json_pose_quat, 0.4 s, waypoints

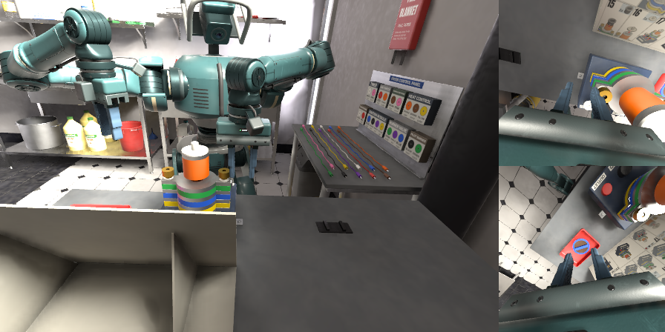R 371 -302 1060, 0 0 -100, 78 63 0, 34. L 506 -25 994, 2 -1 -100, -28 -96 0, 33. Base. Camera 968 -169 1253, -84 29 -45, 31 95 5
{"right": {"position": [0.371, -0.302, 1.060], "rotation": [0.001, 0.430, 0.903, 0.001], "gripper": 0.034}, "left": {"position": [0.506, -0.025, 0.994], "rotation": [0.002, 0.990, -0.143, 0.009], "gripper": 0.033}, "base": [0.000, 0.000, 0.000]}

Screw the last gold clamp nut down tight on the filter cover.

{"left": {"position": [0.484, -0.044, 0.994], "rotation": [0.002, 0.989, -0.147, 0.002], "gripper": 0.034}}
